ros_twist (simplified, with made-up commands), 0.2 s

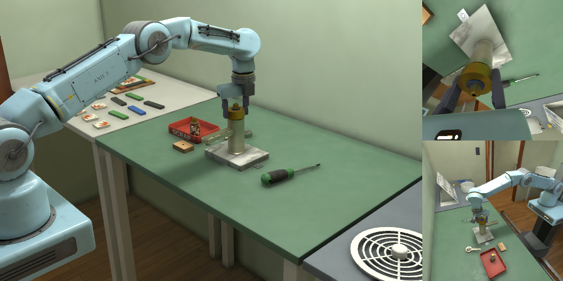R 765 33 147, 0 0 -100, 95 -33 0, 52. Base. Camera -192 -950 680, 59 70 -42, 75 -66 -4

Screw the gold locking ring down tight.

twist: {linear: {x: -0.024, y: -0.043, z: -0.001}, angular: {x: -0.02, y: 0.00, z: -2.00}}
gripper: {position: 0.043}
cmd_vel: {linear: {x: 0.000, y: 0.000}, angular: {z: 0.00}}
